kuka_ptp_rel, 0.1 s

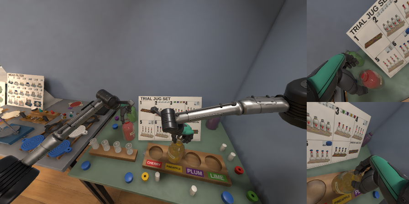R joints 104 37 -115 118 64 -97 138, 435 -155 166, 0 0 -100, 57 -82 0, 22, tips 15 25 125, 22 57 125, 4 66 127, -13 57 121, -28 56 109. L joints 55 31 -47 89 40 -73 25, 602 120 180, 1 0 -100, -96 27 -1, 75, tips 15 -2 125, 21 -92 126, 4 -91 125, -12 -92 122, -28 -94 107. Torso joints 309. Base. Head -4 29. Camera 119 -7 595, 84 -7 -55, -7 -100 0

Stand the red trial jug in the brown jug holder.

R: PTP_REL {A1 -0.03, A2 0.09, A3 -0.09, A4 0.14, A5 -0.28, A6 0.07, A7 0.24}
R: GRIP(20.1)
R: SET_thumb({thumb_x 1.0, thumb_y -7.1, thumb_z 1.0})
R: SET_index({index_x 0.0, index_y 2.0, index_z 0.0})
R: SET_middle({middle_x -0.4, middle_y 5.9, middle_z 1.0})
R: SET_ring({ring_x 0.0, ring_y 1.9, ring_z 0.0})
R: SET_little({little_x -0.1, little_y 1.0, little_z 0.0})
L: PTP_REL {A1 -0.36, A2 -0.21, A3 -0.20, A4 -0.34, A5 -0.39, A6 0.55, A7 0.06}
L: GRIP(57.1)
L: SET_thumb({thumb_x 0.0, thumb_y -4.0, thumb_z 0.0})
L: SET_index({index_x 0.0, index_y 4.4, index_z 0.0})
L: SET_middle({middle_x 0.0, middle_y 4.6, middle_z 0.0})
L: SET_ring({ring_x 0.0, ring_y 4.8, ring_z 0.0})
L: SET_little({little_x 0.0, little_y 4.0, little_z 0.0})
